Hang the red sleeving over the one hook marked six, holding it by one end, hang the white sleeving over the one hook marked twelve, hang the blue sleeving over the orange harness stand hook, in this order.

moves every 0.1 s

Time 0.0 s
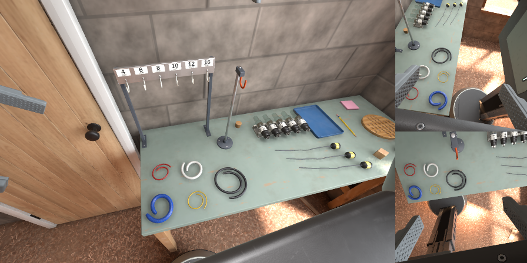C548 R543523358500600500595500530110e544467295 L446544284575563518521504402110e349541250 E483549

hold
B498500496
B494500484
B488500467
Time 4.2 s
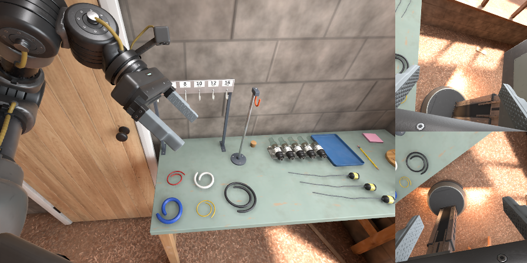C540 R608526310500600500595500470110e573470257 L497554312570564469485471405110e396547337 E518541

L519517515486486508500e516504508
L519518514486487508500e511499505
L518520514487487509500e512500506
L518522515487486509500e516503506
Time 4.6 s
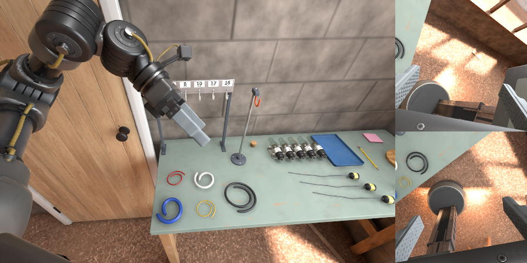C540 R608526310500600500595500470110e573470257 L504562318568567469506453412110e402547340 E518541

L517525515487486510500e518506507
L517526514488486510500e515502506
L515527514489486510500e513499504
L515528514489485510500e514502505
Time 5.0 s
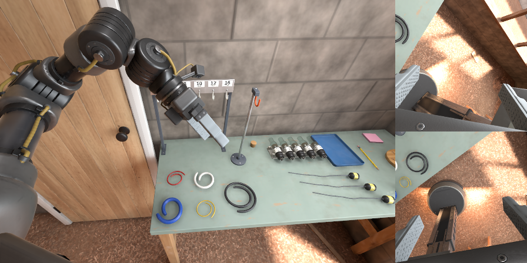C540 R607526310500600500595500470110e572470257 L510571323565570470526442423110e408549342 E518541

L513530514490485511500
L512531513491485511500
L511532513491485511500e515501503
L510533513491485512500e514498504
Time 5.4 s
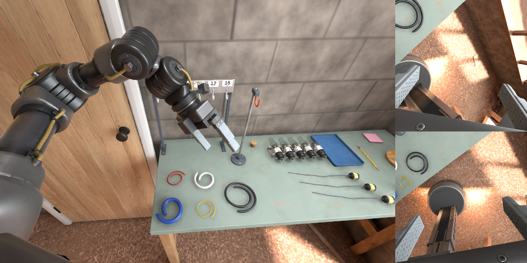C540 R607526310500600500595500470110e572470257 L515585329559576473552438441110e415551345 E518541

L508534513492484512500e515500503
L507536512493484512500
L505537513494484512500e515501503
L504537513495484513500e517500504
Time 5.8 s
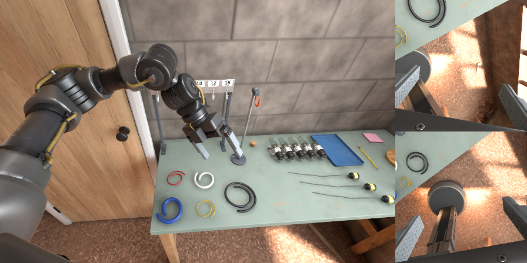C540 R608526310500600500595500470110e573470257 L518599335552582477573444461110e421552346 E518541

L502537513496484513500e518503503
L501538512496484513500e519506503
L499538513497484513500e518500502
L497538513498483513500e518499501
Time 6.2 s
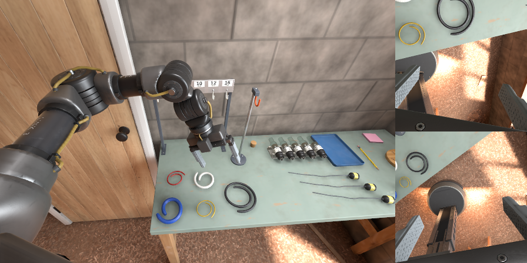C540 R608526310500600500595500470110e573470257 L518614340541590482588456482110e428553347 E518541

L495538513499483513500
L493538513500483513500
L491537513501484513500e519502500
L489536514502484513500e518498502
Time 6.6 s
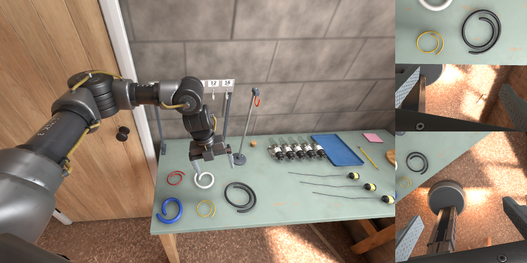C540 R607526310500600500595500470110e573470257 L515629345527596490596473503110e436555348 E518541

L488534516504484512500
L486535516505483512500
L485533516505484512500e519504500
L483532517506484513500e522502499
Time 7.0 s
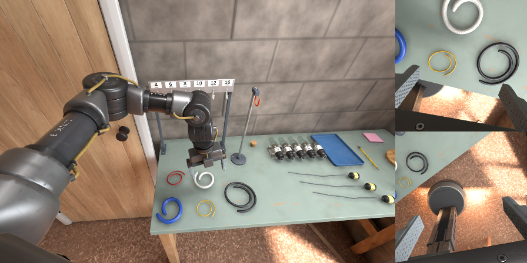C540 R608525310500600500595500470110e573470256 L509642352512599499596488524110e442556348 E518541

L481529519508484512500e520503499
L481528519509484511471e517507498
L480525521510485511500e521503498
L479522522511485511460e520501497
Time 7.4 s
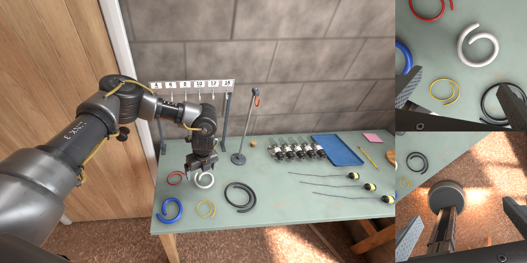C540 R607526310500600500595500470110e573470257 L502653359496599512590499543096e450558347 E518541

L478520523513486510460
L478517523513486510460
L478515523513487509460
L480514521513488508460
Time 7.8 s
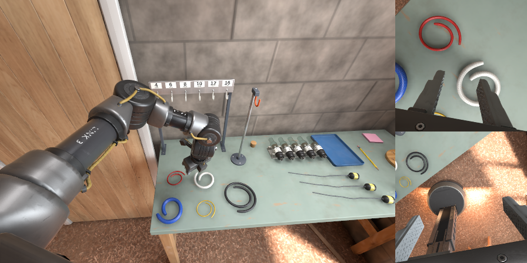C540 R607526310500600500595500470110e572470257 L493660369479594526580501560038e457562346 E518541

L484511516510491506469
L489507511507494505500
L494503506504497503500
hold
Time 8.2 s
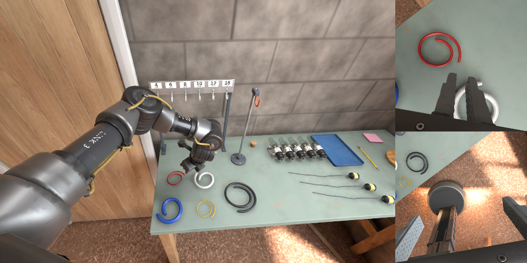C540 R607526310500600500595500470110e572470257 L489663373472590532576500566014e461565345 E518541

hold
hold
L498506501
L496512503500499500500
L494522506500498500500
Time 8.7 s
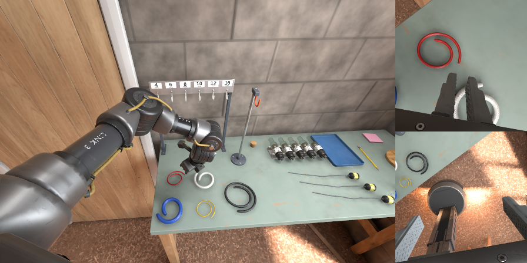C540 R608526310500600500595500470110e572470257 L489664373472590533576500566014e461567345 E518541

L493528508499498500500
L491532508500498500500
L491530508500498500500
L493524506
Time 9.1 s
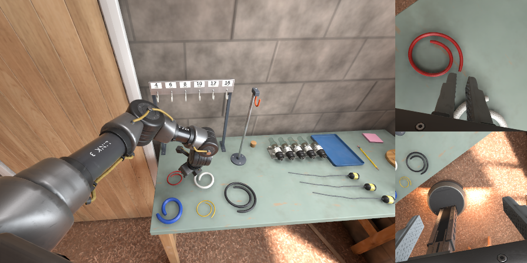C540 R608526310500600500595500470110e572470257 L485677376470590531573500568014e461575343 E518541

L496516505500499500500
L498508502
hold
hold
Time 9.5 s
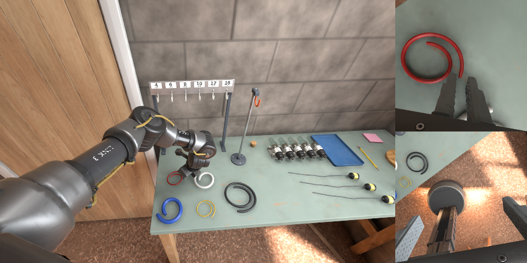C540 R608526310500600500595500470110e572470257 L484681378470590531573501569014e462579342 E518541

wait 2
L500501499
L501503499500499499500
L501506499
L500506499
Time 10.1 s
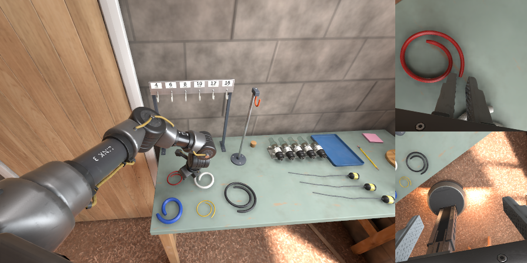C540 R608526310500600500595500470110e572470257 L484682377471591531572500569014e462580342 E518541

L500506499
L500506500
L500506500
L500506500
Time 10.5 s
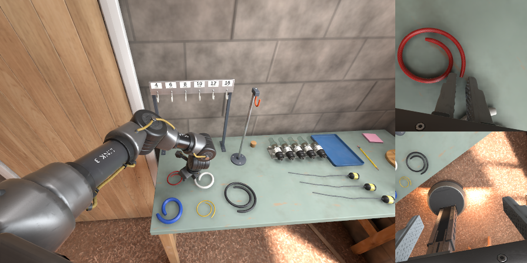C540 R608526310500600500595500470110e572470257 L484684377471590531572500569014e462581342 E518541

L500500500
hold
hold
hold
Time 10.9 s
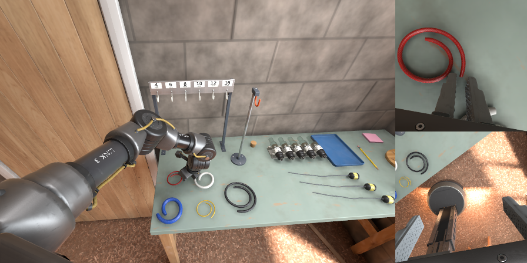C540 R607526310500600500595500470110e572470257 L484684377471591531572500569014e462581341 E518541

hold
hold
L498500502
L496500505
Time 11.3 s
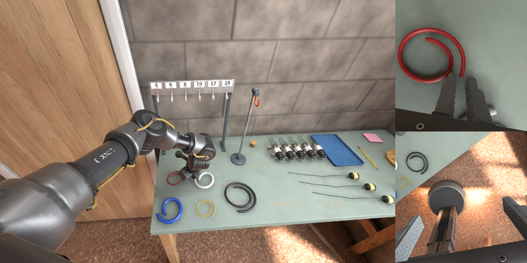C540 R608526310500600500595500470110e572470257 L484684377471591531572500569014e462581342 E518541

L493500507
L492500508
L493500506
L495500505500500500497
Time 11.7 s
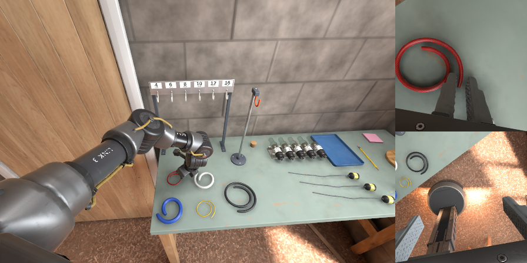C540 R608526310500600500595500470110e572470257 L482684380471591530572500569014e460581342 E518541

L497500503
hold
L499500500500500500497
L500500500
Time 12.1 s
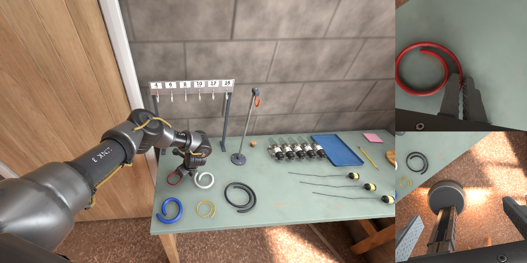C540 R608526310500600500595500470110e572470257 L481684381471591530572500569007e460581342 E518541

L500500500500500500497
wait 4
L500500500500500500507
hold
L500495500500501500500
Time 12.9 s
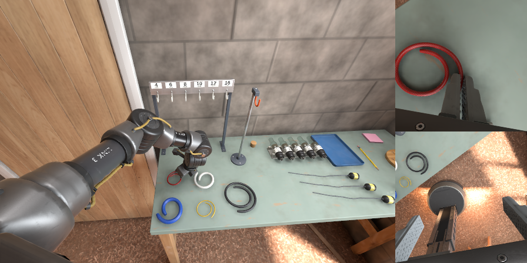C540 R608526310500600500595500470110e572470257 L481684381471591530572500569005e460581342 E518541

L500486501501503500500
L500472503502507501500
L500458503502510501500
L500448504502512501500
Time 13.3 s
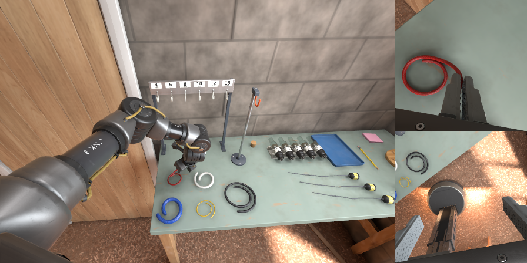C540 R608526310500600500595500470110e572470257 L481672382473590536579499562005e456573345 E518541

L500443504502513501500e482454509
Re500500500 L500442505502513501500e482452507
L500440505502514501500e480453504
L501441505502514501500e480454501
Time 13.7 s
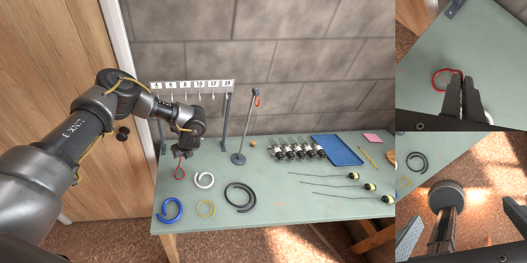C540 R608526310500600500595500470110e572470257 L481652383479588542588498548005e448555348 E518541

Re500500500 L501441506502514501500
L501441507502514501500
L500441509503515501500
L499443512503516501500
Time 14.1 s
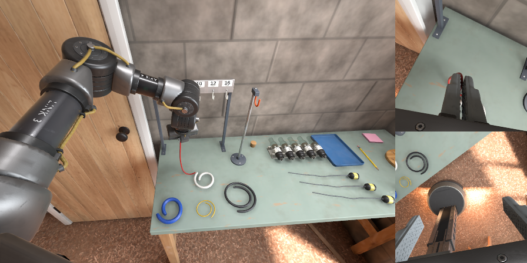C540 R608526310500600500595500470110e572470257 L482628386487586549596498529005e439538347 E518541

L498443516503518501500
L499444519503518501500
L499446522503519501500
L499448524503519500500e471473487
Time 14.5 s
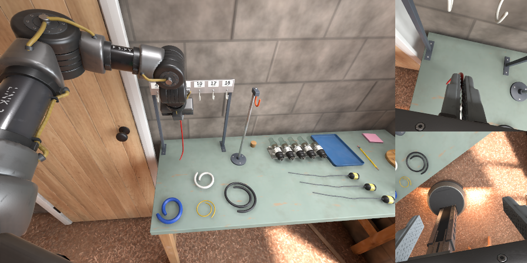C540 R608526310500600500595500470110e573470257 L481603394500584554600499502005e428525343 E518541

L498452524503519500500e472478487
L498459521503517500500
L498470516503513500500
L499482510502508500500
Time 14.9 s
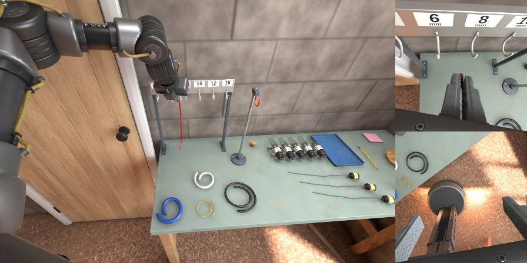C540 R608526310500600500595500470110e573470257 L480589401511582556598499482005e419518338 E518541

hold
hold
L501500500
hold
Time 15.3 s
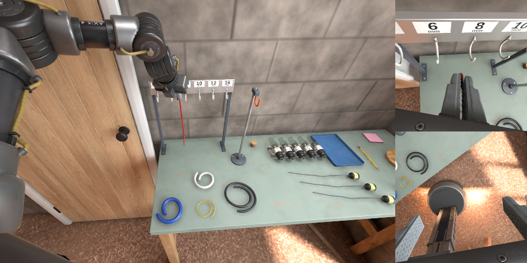C540 R608526310500600500595500470110e573470257 L480588402512582556598500479005e418518338 E518541

hold
hold
hold
hold
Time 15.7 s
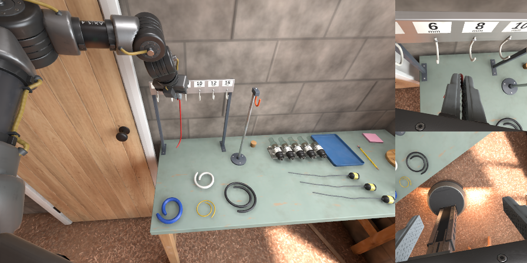C540 R608526310500600500595500470110e573470257 L480588402512582556598500479005e418518338 E518541

hold
hold
hold
hold
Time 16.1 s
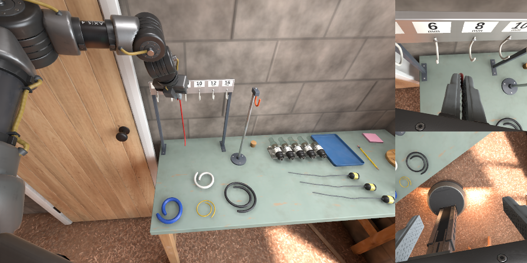C540 R608526310500600500595500470110e573470257 L480588402512582556598500479005e418518338 E518541

hold
hold
hold
hold
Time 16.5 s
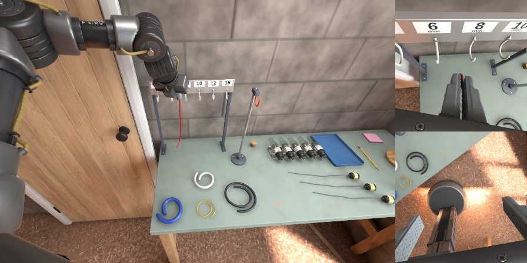C540 R608526310500600500595500470110e573470257 L480588402512582556598500479005e418518338 E518541

hold
hold
hold
hold
